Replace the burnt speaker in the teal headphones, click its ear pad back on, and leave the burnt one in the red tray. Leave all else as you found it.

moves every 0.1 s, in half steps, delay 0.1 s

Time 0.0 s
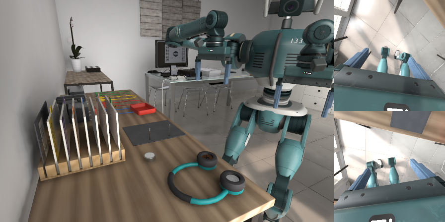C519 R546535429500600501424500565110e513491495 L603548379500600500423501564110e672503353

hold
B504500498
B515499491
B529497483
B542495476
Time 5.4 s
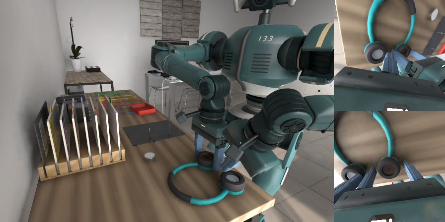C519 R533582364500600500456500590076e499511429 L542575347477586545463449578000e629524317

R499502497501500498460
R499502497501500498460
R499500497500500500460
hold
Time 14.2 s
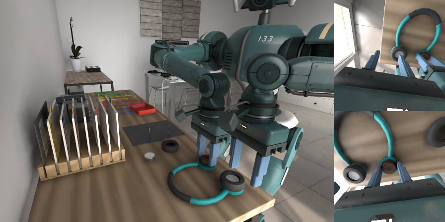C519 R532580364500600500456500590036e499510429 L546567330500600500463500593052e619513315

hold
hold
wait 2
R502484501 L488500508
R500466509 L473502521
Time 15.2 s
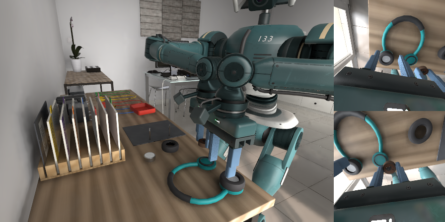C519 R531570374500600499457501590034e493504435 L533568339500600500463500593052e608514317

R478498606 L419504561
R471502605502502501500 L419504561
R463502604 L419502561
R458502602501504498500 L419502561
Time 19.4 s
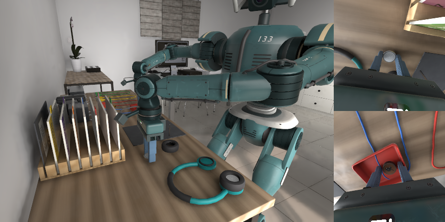C519 R470583488500600501466500594045e512509547 L492583370500600500463500593034e563521348

L500500500500500500490
L500500500500500500490
L500500500500500500490
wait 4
R500484500 L500486500
R500466500 L504468500
R502444501 L524450495500498500500
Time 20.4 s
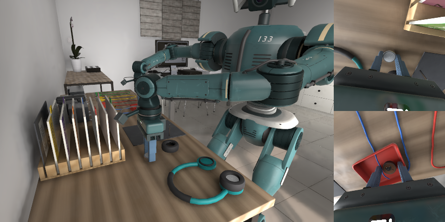C519 R470580488500600500466500594045e513509547 L492581370500600500463500593034e564519347

R502426495500498500531 L547442492
R511428470 L572456490501496498500
R523444442500498500500 L590476485501494498500
R532468418 L599492484
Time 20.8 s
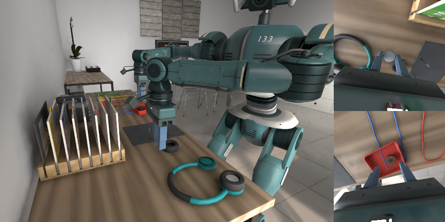C519 R471567485500600500465500594060e513509547 L501571368499600500461500592034e571516339

R535490404500498500500 L600500485501496498500
R537500400 L596504485501496498500
R539500401498498499500e433478429 L589506486501496498500e541504476
R539500401499496497500e435474419 L569510491
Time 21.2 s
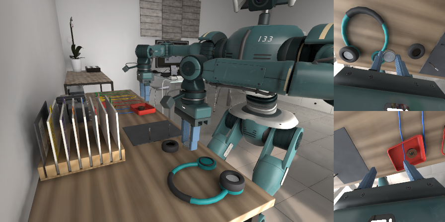C519 R479563462500600500464500593076e496505533 L525570364499600500458500591034e590516324

R537500400500496500500 L549516493
R538502399 L524520495
R537500400498498499500 L505522498
R537500400498496499500 L500516500
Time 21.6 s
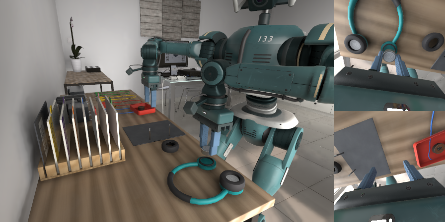C519 R487563440500600500462499592076e483501511 L534573363500600500457500590034e596518321

R539500401 L500508500
R537500400500496500500e477484392 L500502500500498500500
R537500400
R537500400498498499500
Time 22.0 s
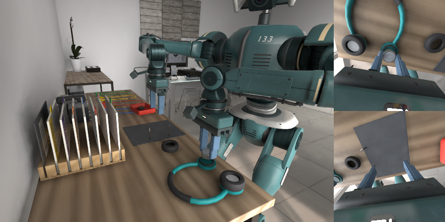C519 R495563418500600501459499591076e478498486 L534575363500600500456500590034e596519321

R537500400498498499500
R537502400
R535508404500496500500
R527530429
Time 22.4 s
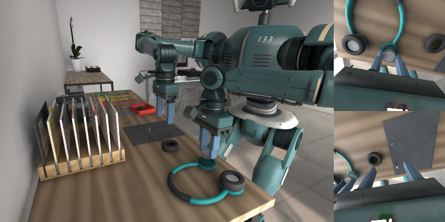C519 R503563398500600500458500591076e479498468 L534575363500600500456500590034e596519321

R514550458
R504546482
R502530496
R499518502
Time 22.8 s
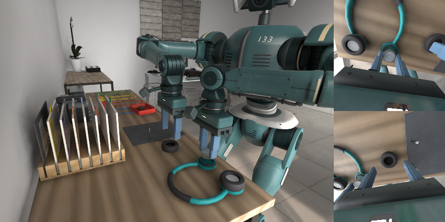C519 R507572387500600501457499590076e482504456 L534575363500600500456500590034e596519321

R499510502
hold
hold
hold
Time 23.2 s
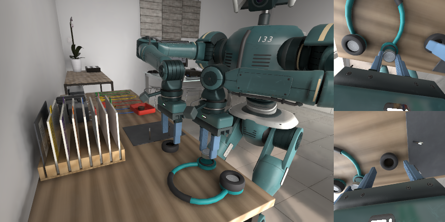C519 R507574387500600500457500590076e482505456 L534575363500600500456500590034e596519321

hold
L500506500
L498512499
L498514499
L498512499
L500512500
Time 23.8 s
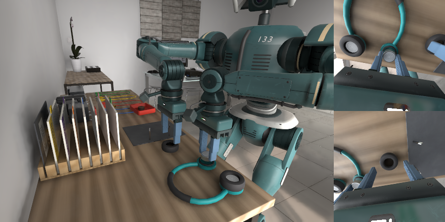C519 R507574387500600500457500590076e482504456 L534577363500600500456500590034e596520322

L500510500
L500508500
L500508500
hold
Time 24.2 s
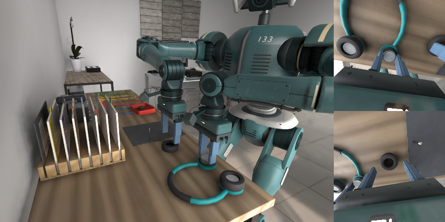C519 R507574387500600500457500590076e482504456 L534580363500600500456500590034e596521322

hold
L500502500500500500511
hold
hold
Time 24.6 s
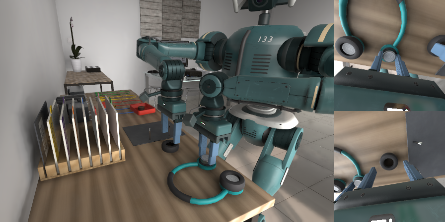C519 R507574387500600500457500590076e482504456 L534580363500600500456500590043e596521322

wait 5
L501498498
hold
hold
hold
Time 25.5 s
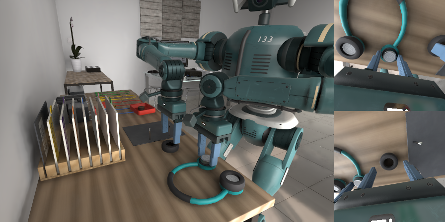C519 R507574387500600500457500590076e482504456 L534580363500600500456500590045e596521322

R499512497
R499524497
R500532500
R500534500e501510498
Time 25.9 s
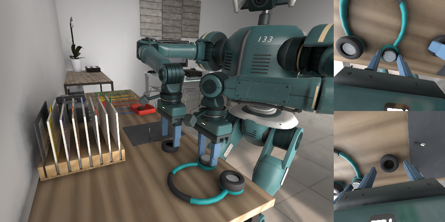C519 R506578387500600500457500590076e482506456 L534580363500600500456500590045e596521322

R500528500
R501520498
R500512500
R500506500
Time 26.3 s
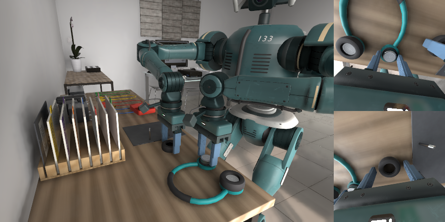C519 R506584387500600500457500590076e482508455 L534580363500600500456500590045e596521322

hold
hold
R500500500500500500460
R500500500500500500460
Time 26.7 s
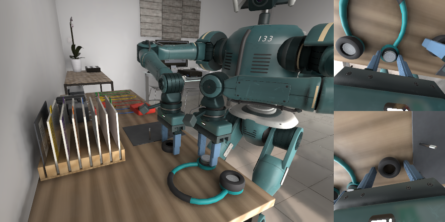C519 R506584387500600500457500590073e483509455 L534580363500600500456500590045e596521322

R500500500500500500460
R500498500500500500460
R500498500500500500490
R500500500498500499490
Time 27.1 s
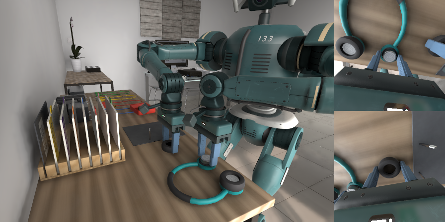C519 R506584387500600500457500590058e483509455 L534580363500600500456500590045e596521322

R500500500500500500490
R500500500
hold
hold
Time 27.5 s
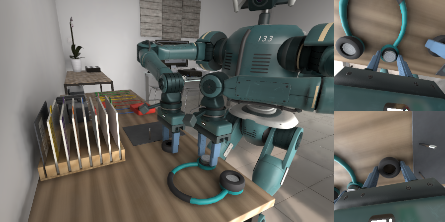C519 R506584387500600500457500590058e482509455 L534580363500600500456500590045e596521322

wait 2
R500486500 L500484500
R501468498 L501464498
R509446493 L512440483
R523434482 L521426461500500500531
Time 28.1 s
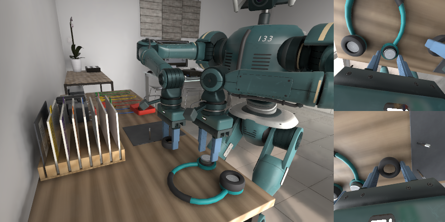C519 R507577386500600500457500590058e482505455 L535572361500600500456500590045e598517321

R546444459 L536434437
R563466440 L546452420
R573486432 L551466409
R576498431 L551472409
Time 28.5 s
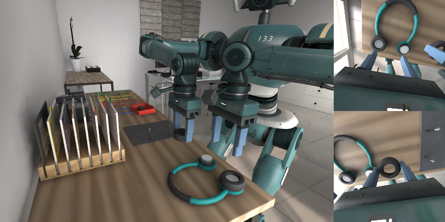C519 R520568374500600501457499590058e489502441 L544560345500600500456500590074e613511316

R568504440 L544476419
R555504450 L537480429
R533508469 L526486450
R513514486 L515492471
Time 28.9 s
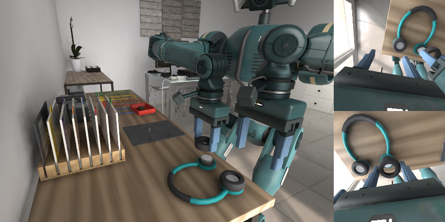C519 R532570364500600501457499590058e498504429 L553556329500600500456500590076e625509315

R502512496 L507496488
R500508500
L500500500
hold
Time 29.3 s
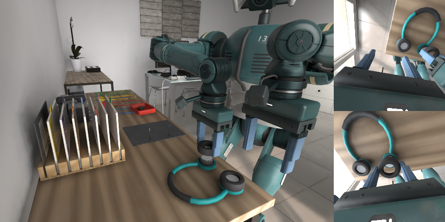C519 R532571363500600500457500590058e499505429 L554555328500600500456500590076e627509315

hold
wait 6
R499512502
R501524503
R501528503
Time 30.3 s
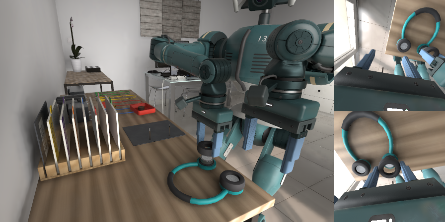C519 R532573363500600500457500590058e499506429 L553555328500600500456500590076e627509315

R500528500
R500524500
R500518500
R500514500
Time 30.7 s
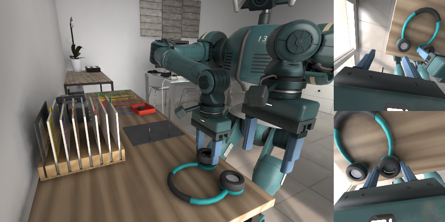C519 R532579364500600500457500590058e499509429 L553556328500600500456500590076e627509315

R500514500
R500516500
R500520500
R500528500
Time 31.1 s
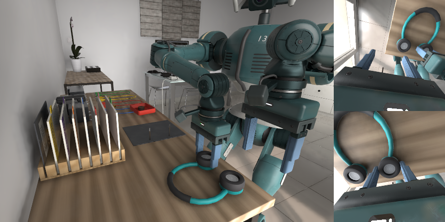C519 R532581364500600500457500590058e499510429 L554555328500600500456500590076e627509315

R500536500
R500540500
R500540500
hold
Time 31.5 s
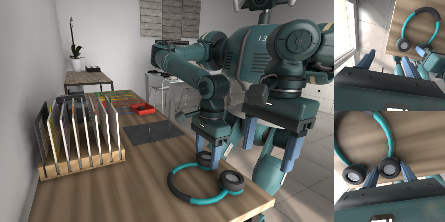C519 R532582364500600500457500590059e499511429 L554555328500600500456500590076e627509315

R500530500
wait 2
R500518500
R500506500
R500498500
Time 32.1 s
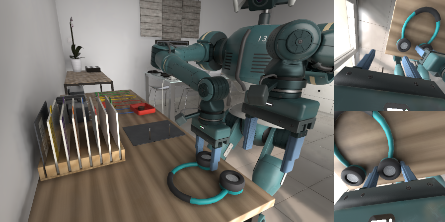C519 R532583364500600500457500590058e499511429 L554556328500600500456500590076e627509315

R500492500
R500488500
R500490500
hold
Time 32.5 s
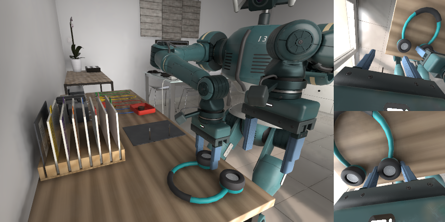C519 R532581364500600501457499590058e499510429 L553555328500600500456500590076e627509315

hold
hold
R501504498
R500508500
R500508500
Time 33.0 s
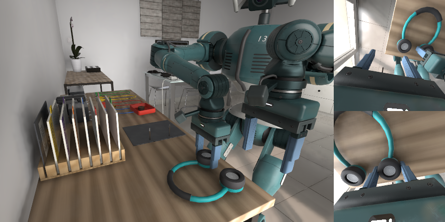C519 R532582364500600501457499590058e499510429 L553555328500600500456500590076e627509315

R500506500498500499510
hold
hold
hold
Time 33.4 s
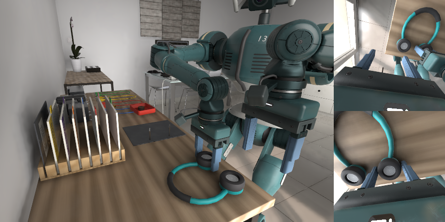C519 R532583364500600500457500590068e499511429 L553555328500600500456500590076e627509315

R500498500500500500508
R500484500
R499462502
R497434507e492456508 Le500498500
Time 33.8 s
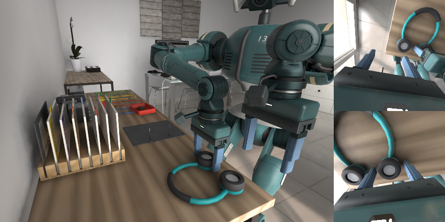C519 R532580364500600500457500590076e498509429 L553556328500600500456500590076e627509315

R493414512
R489410519
R490420524
R491442520502500501500
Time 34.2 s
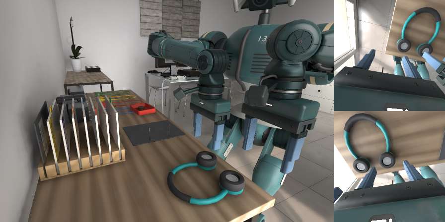C519 R530562367501600499457501590076e495498434 L553556328500600500456500590076e627509315

R494466513
R498486505
hold
hold
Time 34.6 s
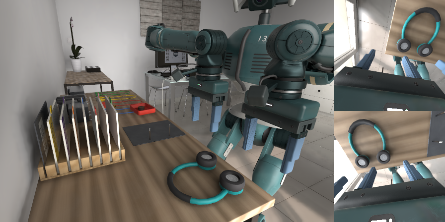C519 R529555369500600500457500590076e494495435 L553555328500600500456500590076e627509315

hold
hold
R500500500
hold
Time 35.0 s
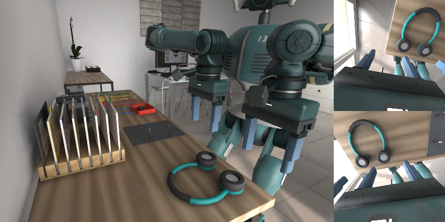C519 R529555369500600500457500590076e494495435 L553555328500600500456500590076e627509315

hold
hold
hold
hold
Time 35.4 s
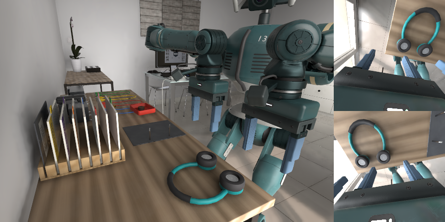C519 R529555369500600500457500590076e494495435 L553555328500600500456500590076e627509315

done
